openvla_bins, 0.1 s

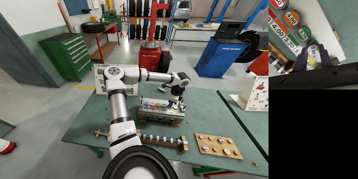R 262 106 646, 0 71 70, 47 -62 63, 29. Base. Camera 1477, 0 -72 -69

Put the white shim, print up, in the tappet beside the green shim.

128 128 128 128 120 121 1 128 128 128
